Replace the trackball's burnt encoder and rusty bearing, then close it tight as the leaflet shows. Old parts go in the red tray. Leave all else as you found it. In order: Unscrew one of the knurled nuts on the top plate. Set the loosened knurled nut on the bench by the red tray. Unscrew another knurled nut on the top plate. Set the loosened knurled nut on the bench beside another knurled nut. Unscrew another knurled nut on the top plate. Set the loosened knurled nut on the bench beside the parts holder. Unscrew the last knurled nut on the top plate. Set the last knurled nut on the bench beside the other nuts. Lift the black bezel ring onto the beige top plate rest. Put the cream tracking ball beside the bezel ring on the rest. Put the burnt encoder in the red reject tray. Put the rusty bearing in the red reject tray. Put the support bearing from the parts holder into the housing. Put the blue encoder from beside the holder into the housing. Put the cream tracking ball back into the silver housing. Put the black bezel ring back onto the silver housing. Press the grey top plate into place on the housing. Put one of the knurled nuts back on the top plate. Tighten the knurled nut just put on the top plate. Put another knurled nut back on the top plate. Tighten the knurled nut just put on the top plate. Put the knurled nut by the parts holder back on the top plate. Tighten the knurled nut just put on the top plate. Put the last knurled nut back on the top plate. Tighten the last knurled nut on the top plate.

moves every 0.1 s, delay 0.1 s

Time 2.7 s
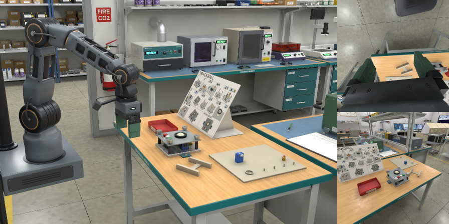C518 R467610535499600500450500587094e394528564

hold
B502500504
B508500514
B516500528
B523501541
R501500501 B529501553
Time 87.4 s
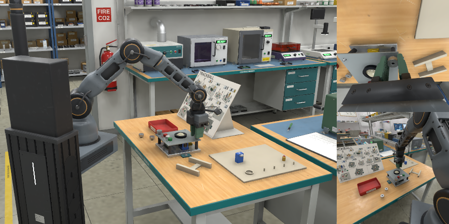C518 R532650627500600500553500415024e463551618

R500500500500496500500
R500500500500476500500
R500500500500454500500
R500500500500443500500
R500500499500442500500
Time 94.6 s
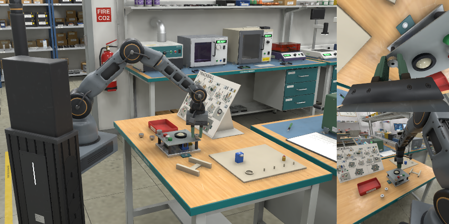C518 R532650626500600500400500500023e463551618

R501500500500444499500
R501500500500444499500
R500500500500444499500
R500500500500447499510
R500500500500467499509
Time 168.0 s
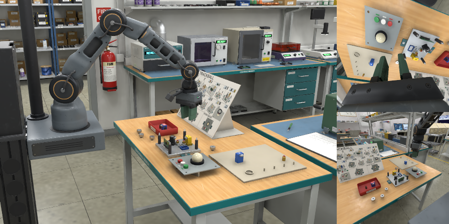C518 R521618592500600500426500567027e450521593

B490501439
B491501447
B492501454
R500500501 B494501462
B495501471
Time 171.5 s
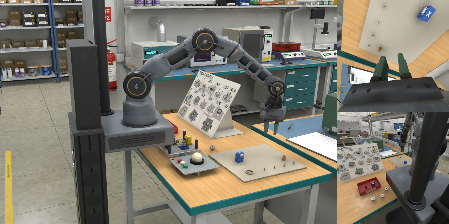C518 R609637598499600500408499539027e536539602

R535540483499482499500
R525535488499487499500
R513528494500493499500
R505515497
R502505499
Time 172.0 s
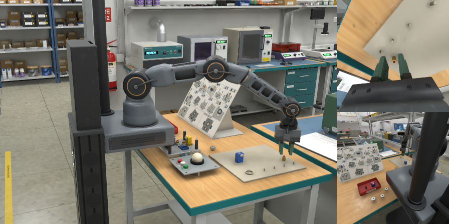C518 R622656592500600500401499516027e547566599

R501500500
hold
R500500501
R501501505
R501503510
R501504512
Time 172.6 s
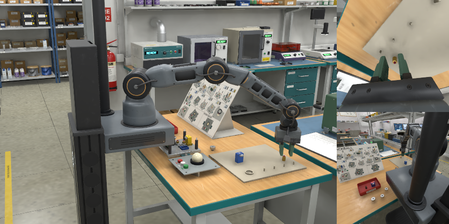C518 R623657593500600500401500516027e547568599

R501505511
R501508506
R501511502
R500512500
R500512500
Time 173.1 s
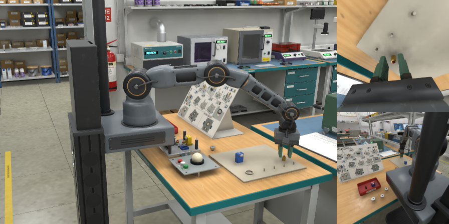C518 R623660597500600500401500516027e548571601

hold
R500502500
hold
R500500500500500500474
R500500500
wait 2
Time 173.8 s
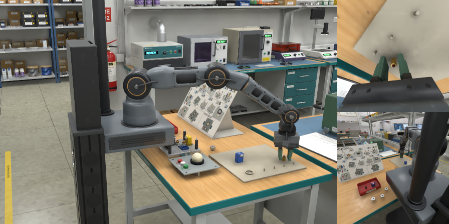C518 R623663597500600500401500516026e548574601

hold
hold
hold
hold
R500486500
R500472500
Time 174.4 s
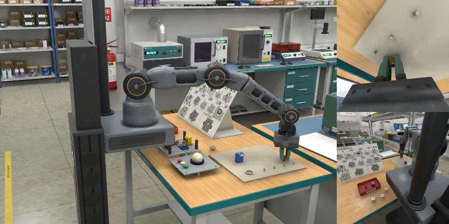C518 R623663597500600500401500516013e548574601

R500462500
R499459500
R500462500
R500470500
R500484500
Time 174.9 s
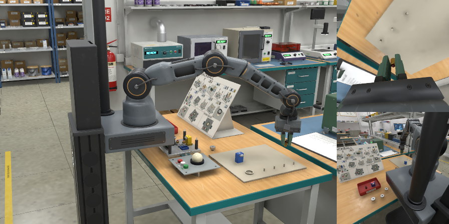C518 R623645597501600500401501516014e546560601

hold
hold
R500500500 B499500500
B492500504
B479500512
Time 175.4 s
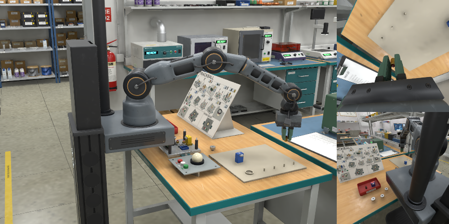C518 R623641597500600500401500516013e545558601

B464499522
R498498500 B453499530
R499499501 B445498533
B441498534
B443498533
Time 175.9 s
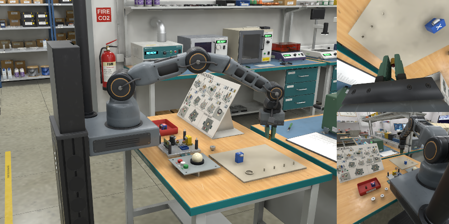C518 R604641603500600500400500509013e526558601

B451498528
B461499522
B474499513
R501500499 B488500504
R502501500
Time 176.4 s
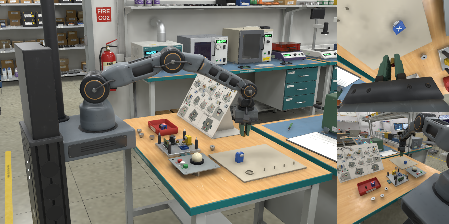C518 R581640609500600500400500499013e503558599

hold
hold
hold
hold
R487500504500501500500
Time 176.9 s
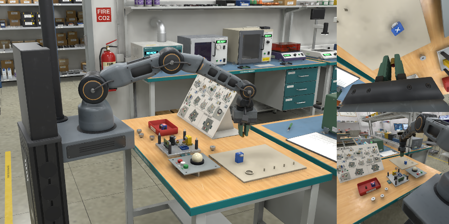C518 R581641608500600500400500499013e503558598

R472500508500502500500
R458499512500502500500
R451500514500502500500
R446500516500503501500
R444500517500504501500
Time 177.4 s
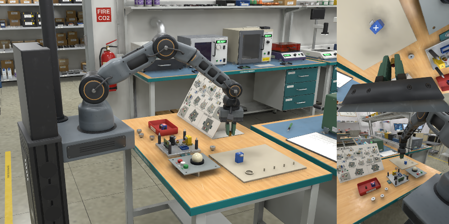C518 R564641613501600500400501502013e495542601

R445501516500504501500
R444501516500503501500
R444500516500503501500
R445501516500503501500
R449506515500503501500
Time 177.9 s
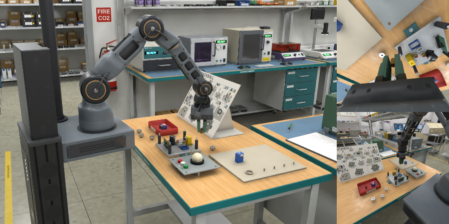C518 R534641621501600500400501508013e481526605

R457513513
R472519508500501500500
R487522503500501500500
R496515501
hold
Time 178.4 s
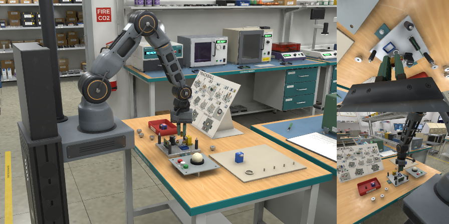C518 R515648626500600500401500512013e477524610

hold
R500500500
R500501500
R498508501
R497514501
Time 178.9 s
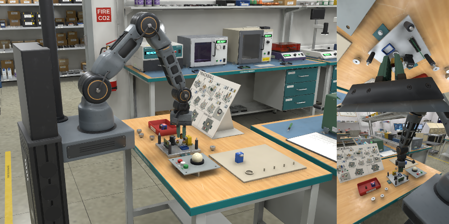C518 R515650627500600500401500512013e478525611

R496517501
R496515501
R497509501
hold
hold
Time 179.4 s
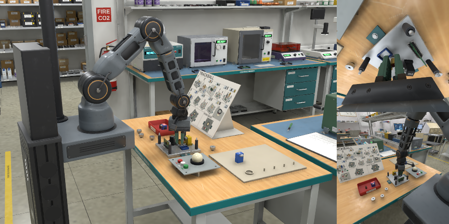C518 R513657627500600500401500512013e481529613

hold
R501502502
R501504504
R501506505501499500500
R502505505
R501505503500500500500
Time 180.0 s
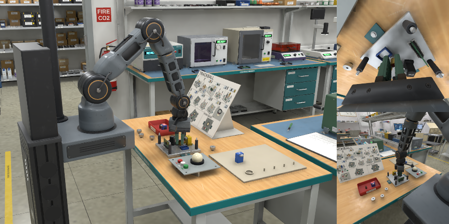C518 R513658629500600500401500511013e482531614

R500504501
R500503500
hold
hold
R500503500
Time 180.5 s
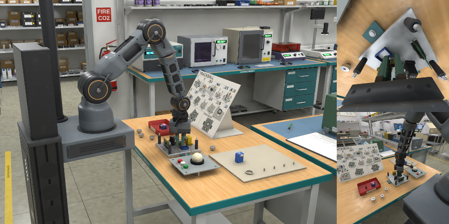C518 R514660629500600500401500511013e483532615

R500506500
R500505500
R500502500500500500511
hold
hold
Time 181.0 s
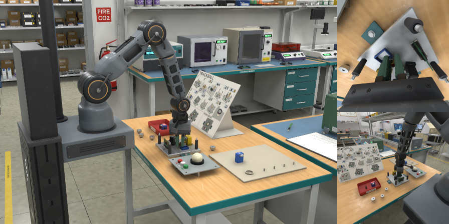C518 R514662630500600500401500511013e484533615

hold
hold
hold
R500486500
R501472499
R505461497500499500500
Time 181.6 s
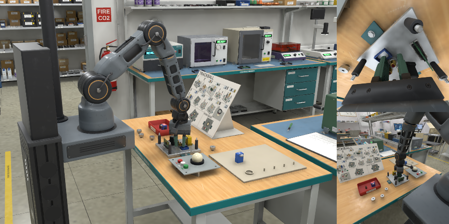C518 R514660630500600500401500511024e483532615

R512459493500497500525
R528471484500492501500
R545486474500487501500
R554496469500485500500
R554499469499485499500
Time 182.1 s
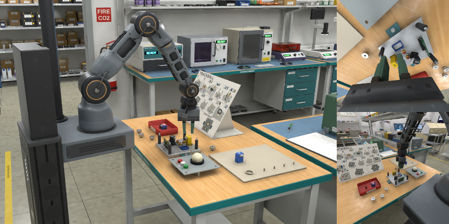C518 R525644623500600500400500500024e479525606

R554500469499485499500
R555501469500485500500
R556500468500484500500
R554501469499485499500
R552505471499486499500
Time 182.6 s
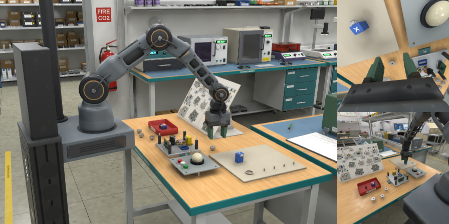C518 R552643608499600501403499475049e492537598

R546511474500487500500
R530520482500491500500
R514524492500496499500
R505517498
R502506500
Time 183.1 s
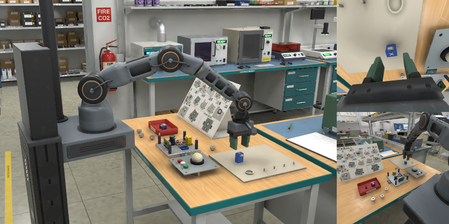C518 R575651595499600500411499454049e503556592

hold
hold
R500508501500502500500
R500517501500503500500
R500520500
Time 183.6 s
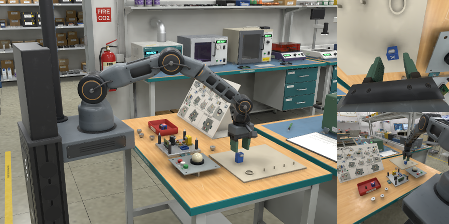C518 R575653595500600500411500455049e503558592

R500517500
R500510500
hold
R500500500
R500500500500500500473
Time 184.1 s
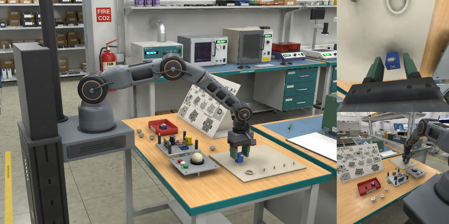C518 R575660595500600500410500456049e505563592

hold
hold
hold
hold
hold
hold
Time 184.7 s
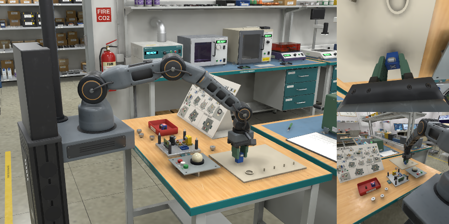C518 R575660595500600500410500456030e505563592

hold
R500500500500500500492
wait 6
R498488501500503500500
R495476503500508500500
R485472509500524500500
R475477514500540500500
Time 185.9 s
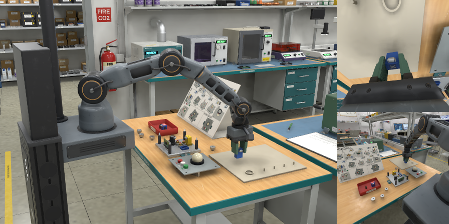C518 R574654596500600500406500465029e503559592

R469483517500549500500
R467489518500553501500
R466493519501554501500
R467493519501554501500
R467493519500553501500
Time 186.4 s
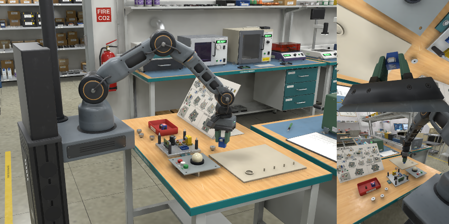C518 R556647606500600500417500556029e495541597

R467493519500554501500
R467493519501554500500
R467492519501554500500
R467492519501554501500
R467493518500554501500
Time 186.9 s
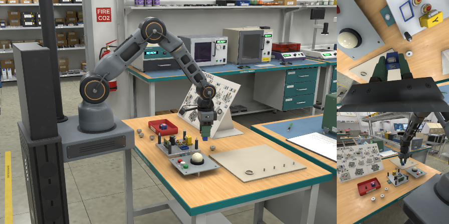C518 R538643616500600500503500600029e485529602

R467496518500554500500
R468501518501552500500
R470512517501548500500
R475523514501541501500
R485528509500527501500
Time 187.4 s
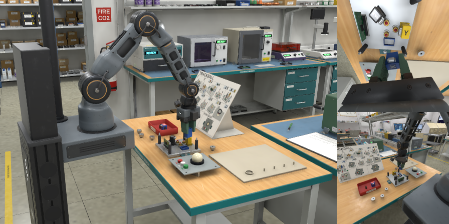C518 R521645625500600500583500556029e477523607

R493527504500513500500
R497517502
R499506500500501500500
hold
hold
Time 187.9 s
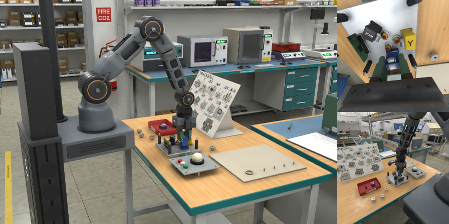C518 R518654627500600500592500540029e481529611

R500502500
R500504500
R501505498
R501506496
R501505496
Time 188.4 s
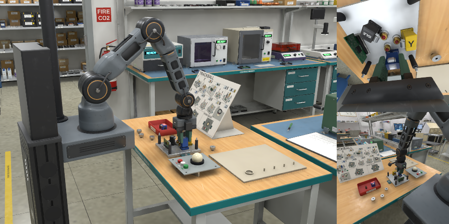C518 R518656626500600500592500540029e482530612

R500503499
R500502499
hold
hold
R500500499500500500500
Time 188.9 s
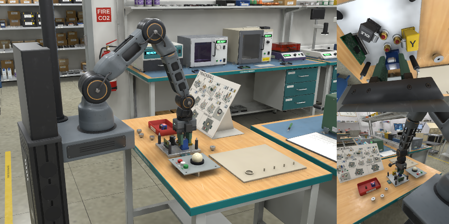C518 R518657626500600500592500540029e484531611

hold
hold
R500504500
R500507500
hold
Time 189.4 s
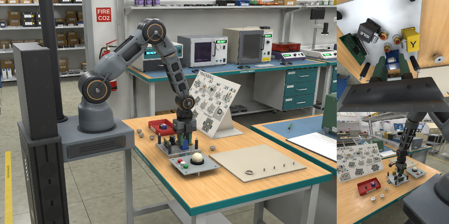C518 R518658626500600500592500540029e484531612

R500501500500500500514
hold
hold
hold
hold
hold
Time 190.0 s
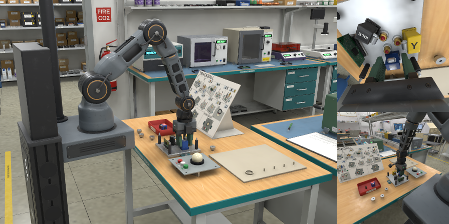C518 R518659626500600500592500540043e485532612

hold
hold
R501486500
R501473496500498500500
R504472479500488500500
R509478459500477500512
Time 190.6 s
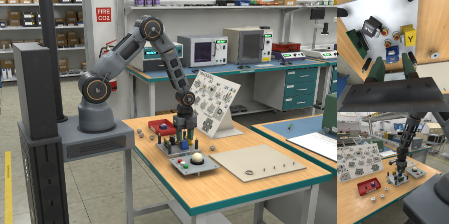C518 R519652624500600500590500543043e481528610

R513486445500470500500
R513491440499467500500
R513494440499466500500
R512497444499469500500
R509506459499478500500
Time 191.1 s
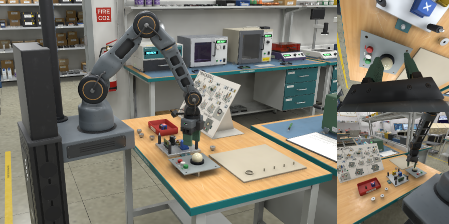C518 R525645595500600501552500585055e480523593

R505515477499487500500
R503513490499494500500
hold
hold
hold
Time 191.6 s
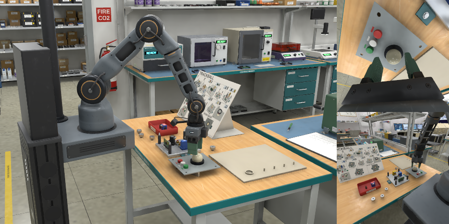C518 R527649586500600500537500593055e484527587

R500510501
R499519501
R499522500
R500519500
R500512500
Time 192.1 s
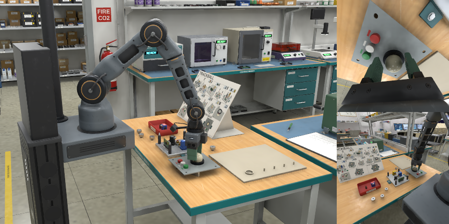C518 R527657586500600500537500593055e488531587

hold
hold
R500499500500500500481
hold
R500500500
hold
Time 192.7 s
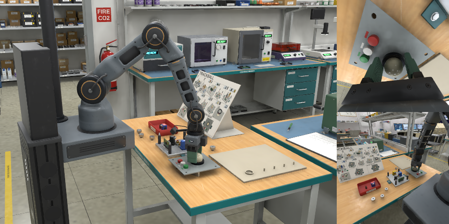C518 R527659586500600500537500593050e489533587

hold
hold
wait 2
R500487500
R499473504
R494469519
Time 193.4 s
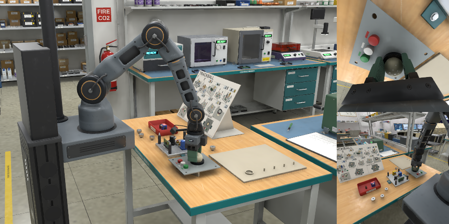C518 R527657586500600500537500593043e488531587

R489474536
R486483549
R483490557501500500500
R481494562
R481496562
